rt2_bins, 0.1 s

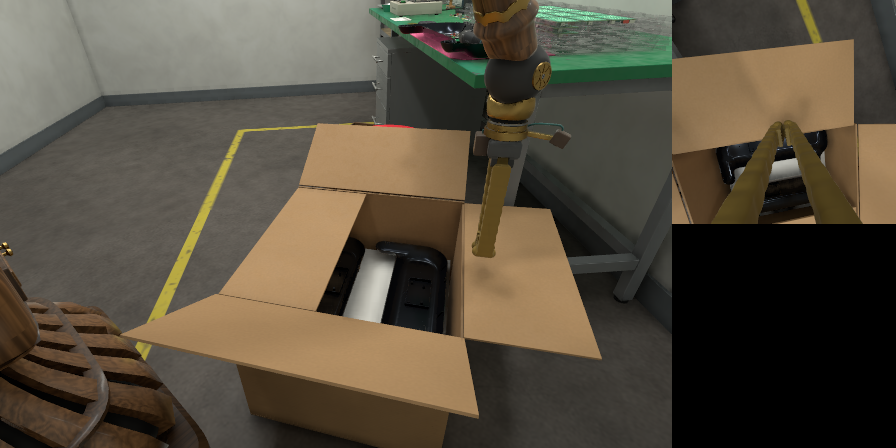R 840 -405 476, -8 -4 -100, -89 -45 9, 0. Camera 200 -614 941, 60 58 -55, 67 -74 -4

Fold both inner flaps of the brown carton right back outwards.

0 120 145 127 134 133 128 255
